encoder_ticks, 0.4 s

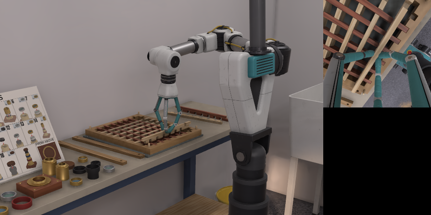R joints 99 31 -99 114 -92 84 83, 413 -28 60, 5 -3 -100, -100 -2 -5, 7, tips 0 -14 199, 5 6 198, -5 6 198. Torso joints 307. Base. Camera -864 1458 689, 64 -73 -26, -75 -66 0
3177,2397,922,3350,1003,3001,2990,7,0,-14,199,5,6,198,-5,6,198,307,0,0,2048

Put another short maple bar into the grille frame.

3160,2393,911,3345,984,2991,2991,0,0,-3,195,-3,-2,194,2,-2,194,307,0,0,2048
